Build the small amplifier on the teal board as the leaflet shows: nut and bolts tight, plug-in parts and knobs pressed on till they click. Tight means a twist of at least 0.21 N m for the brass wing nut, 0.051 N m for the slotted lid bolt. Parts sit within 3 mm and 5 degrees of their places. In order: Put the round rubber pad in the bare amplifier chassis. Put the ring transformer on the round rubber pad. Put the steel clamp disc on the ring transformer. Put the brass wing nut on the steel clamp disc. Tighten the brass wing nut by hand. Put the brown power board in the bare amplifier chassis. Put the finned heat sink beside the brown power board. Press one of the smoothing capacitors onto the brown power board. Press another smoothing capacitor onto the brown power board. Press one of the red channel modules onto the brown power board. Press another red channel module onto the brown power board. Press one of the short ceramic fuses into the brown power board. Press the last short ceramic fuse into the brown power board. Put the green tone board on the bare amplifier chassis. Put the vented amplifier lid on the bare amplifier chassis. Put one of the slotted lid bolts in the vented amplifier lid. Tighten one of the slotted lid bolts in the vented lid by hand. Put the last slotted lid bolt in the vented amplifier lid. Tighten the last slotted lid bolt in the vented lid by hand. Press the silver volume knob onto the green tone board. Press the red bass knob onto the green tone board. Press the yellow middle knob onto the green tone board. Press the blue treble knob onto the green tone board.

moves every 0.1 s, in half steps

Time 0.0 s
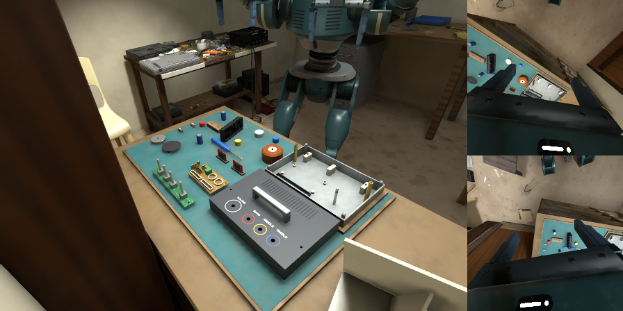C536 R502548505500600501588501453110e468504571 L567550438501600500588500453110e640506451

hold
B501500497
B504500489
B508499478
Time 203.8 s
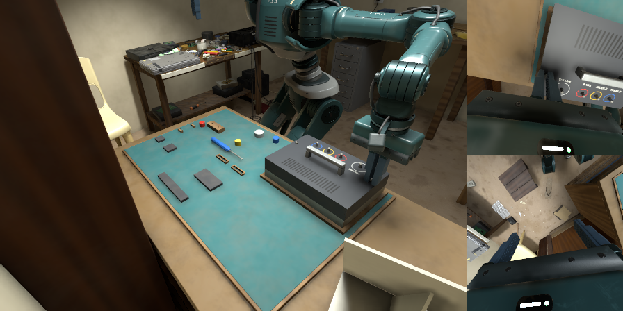C536 R461548565500600501525501403110e485505634 L571602357500600500446500584006e614542418

L500498500498614500500
L500498500498614500500
L500498500500614500500e502502502
L500498500500614498500
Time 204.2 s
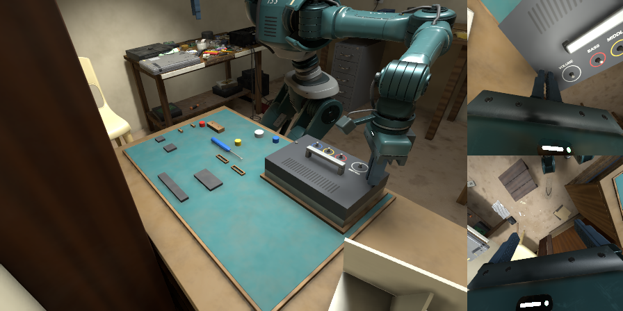C536 R461548565500600501525501403110e485505634 L571602357500600500526500597006e614542419

L500498500500614498500e500504500
L500498500498614498500
L500498500500616500500e500502500
L500498500500616500500
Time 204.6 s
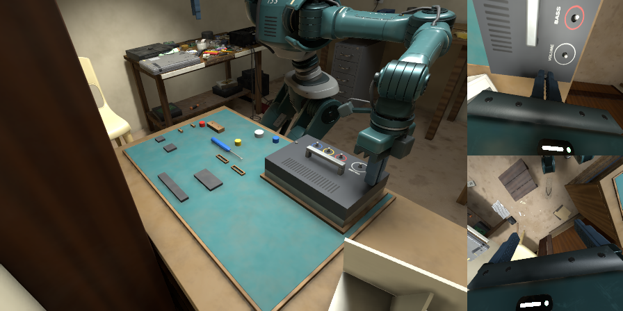C536 R461548565500600501525501403110e485505634 L571602357500600500589500546006e614542419

L500498500500616500500e500506498
L500498500498616498500
L500498500498606500500
L500498500500568500500
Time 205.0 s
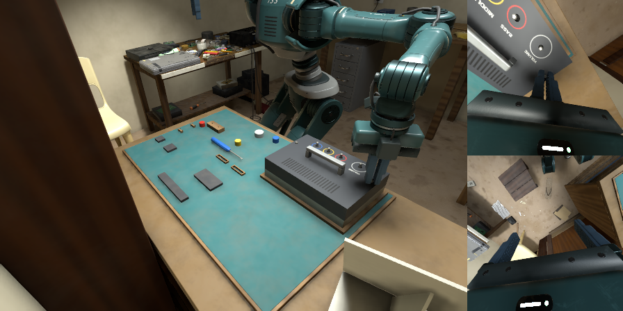C536 R461548565500600501525501403110e485505634 L571602357500600500594500467006e614542419

hold
hold
hold
hold
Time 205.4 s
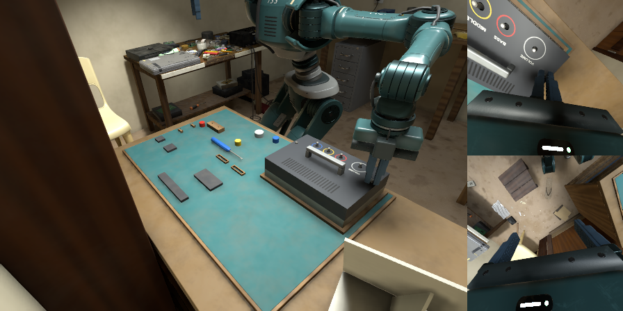C536 R461548565500600501525501403110e485505634 L571602357500600500590500456006e614542418

hold
hold
L500496500
hold
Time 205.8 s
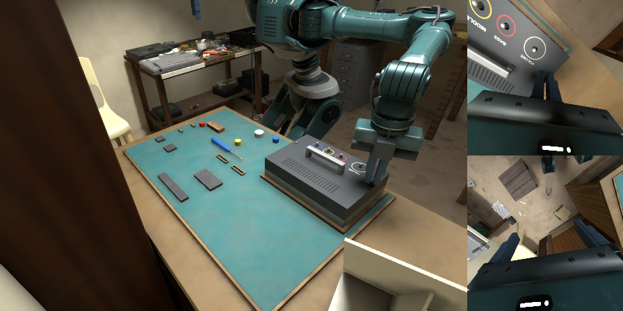C536 R461548565500600501525501403110e485505634 L571602357500600500590500456006e614542418

hold
L500496500500454500510e502504502
L500496500500408500505
L502500500500388500500e502506500
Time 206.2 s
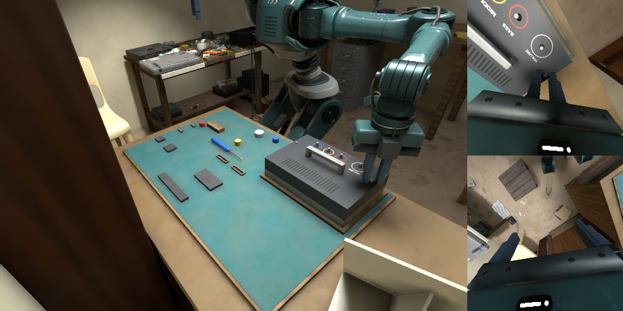C536 R461548565500600501525501403110e485505634 L571602357500600500597500477016e614542418

L500502500500386500500
L500502500500386500500
L500500502500386502500e500500498
L500500502500386502500
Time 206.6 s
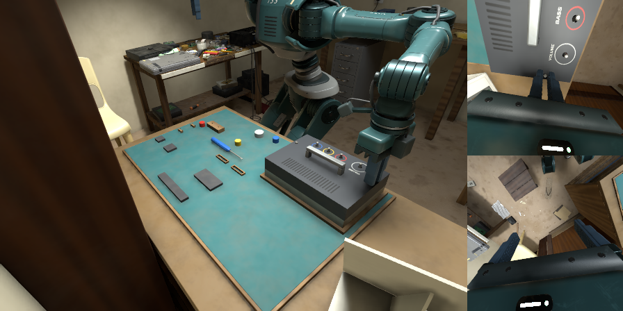C536 R460548565500600501525501403110e485505634 L571602357500600500576500565011e614542419

L500500500500386502500e500504498
L500500500502386500500
L500500500502386500500
L500500500500386500500e500498500
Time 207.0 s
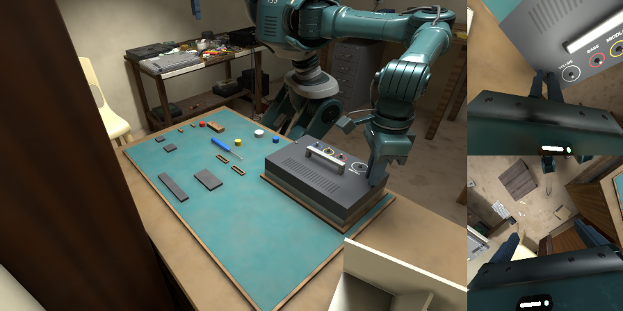C536 R461548565500600501525501403110e485505634 L571602357500600500504500600011e614541418

L500500500500386502500
L500500500500384502500e504502504
L500498500500384500500
L500500500500386500500e502502502
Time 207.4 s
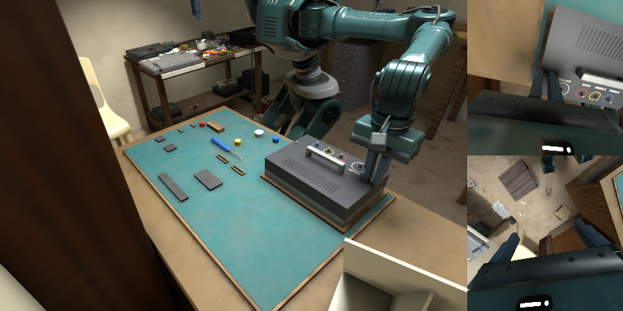C536 R461548565500600501525501403110e485505634 L571602357500600500428500570011e614541419

L500500500500388502500
L500500500500386502500
L500500500502384500500e498500498
L500500500502386500500
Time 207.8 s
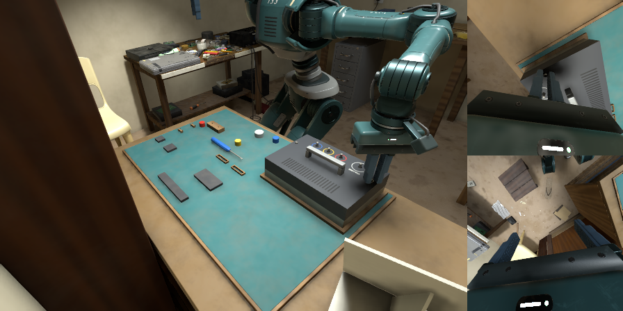C536 R461548565500600501525501403110e485505634 L571602357500600500400500495011e614541419

L500500500500384500500e502502502
L500500500500386500500
L500500500500384502500
L500500500500386502500e502500502
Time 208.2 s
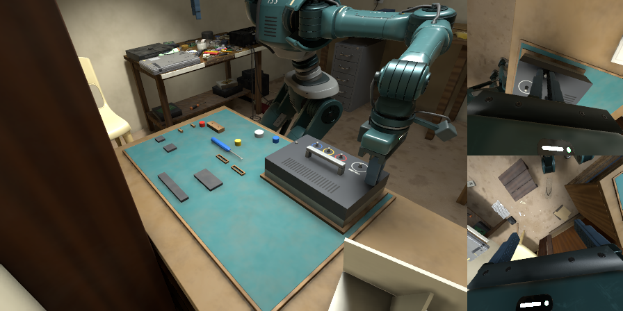C536 R461548565500600501525501403110e485505634 L571602357500600500437500422011e614540419

L500500500502386502500
L500500500502384500500e498502498
L500500500502386500500
L500500500500386500500e502500502
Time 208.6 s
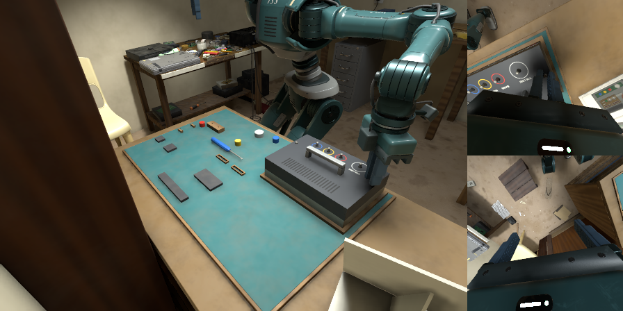C536 R461548565500600501525501403110e485505634 L571602357500600500516500401011e614540419

L500500500500402500489
L500500500500478500500
L500500500500562500500e500500500
L500500500500606500500
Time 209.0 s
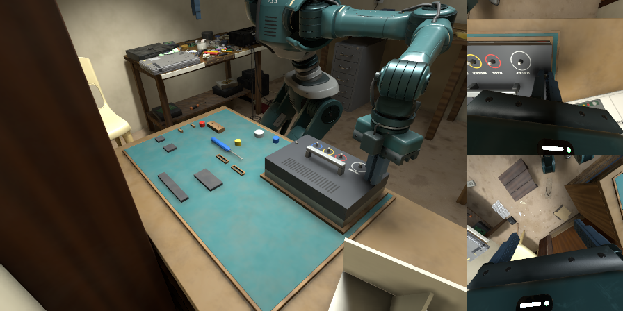C536 R461548565500600501525501403110e485505634 L571602357500600500534500406006e614540419

L500500500500614500500e502506502
L500500500500616498500
L500500500498614498500e502504502
L500500500498616500500
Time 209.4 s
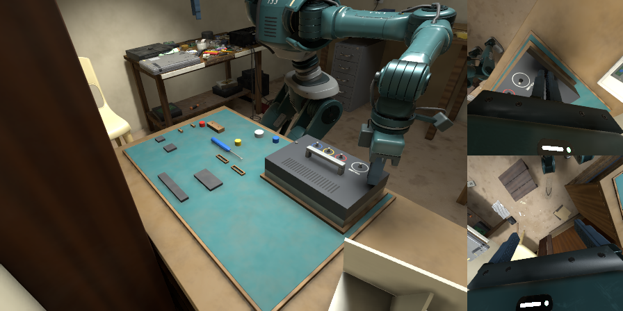C536 R461548565500600501525501403110e485505634 L571602357501600500453500412006e614541419

L500500500500614500500e502504502
L500500500500614500500
L500500502500614500500e500506498
L500500502500614498500
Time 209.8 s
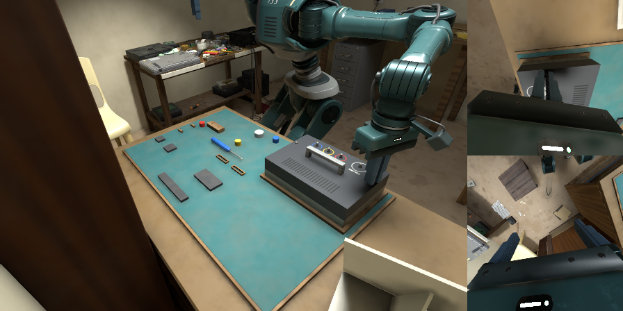C536 R460548565500600501525501403110e485505634 L571602357500600500403500475006e614541419

L500500502498614498500
L500500502498616500500e500504498
L500500502500614500500
L500500502500616498500
